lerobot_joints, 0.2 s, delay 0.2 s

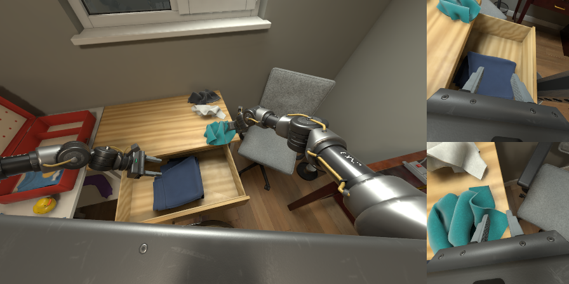R joints 68 7 -99 44 -34 -18 105, 735 -93 197, 53 16 -84, 28 -96 -1, 36. L joints 57 72 -94 118 -24 3 49, 395 271 283, 20 -69 -70, -96 -28 0, 59. Torso joints 821. Base. Head 3 54. Camera 123 4 882, 58 3 -81, 5 -100 0
{"right_j1.pos": 67.6, "right_j2.pos": 6.7, "right_j3.pos": -98.8, "right_j4.pos": 44.4, "right_j5.pos": -33.8, "right_j6.pos": -18.0, "right_j7.pos": 104.5, "right_grip.pos": 33, "left_j1.pos": 56.7, "left_j2.pos": 71.9, "left_j3.pos": -94.4, "left_j4.pos": 118.2, "left_j5.pos": -24.4, "left_j6.pos": 3.2, "left_j7.pos": 49.0, "left_grip.pos": 54, "t1.pos": 821.4, "forward.pos": 0.0, "left.pos": 0.0, "turn_left.pos": 0.0, "pan.pos": 3.0, "tilt.pos": 54.3}

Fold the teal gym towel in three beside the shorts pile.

{"right_j1.pos": 66.3, "right_j2.pos": 5.5, "right_j3.pos": -99.2, "right_j4.pos": 41.3, "right_j5.pos": -32.1, "right_j6.pos": -16.7, "right_j7.pos": 103.0, "right_grip.pos": 33, "left_j1.pos": 56.7, "left_j2.pos": 71.8, "left_j3.pos": -94.4, "left_j4.pos": 118.2, "left_j5.pos": -24.5, "left_j6.pos": 3.2, "left_j7.pos": 49.2, "left_grip.pos": 54, "t1.pos": 821.4, "forward.pos": 0.0, "left.pos": 0.0, "turn_left.pos": 0.0, "pan.pos": 2.8, "tilt.pos": 54.4}
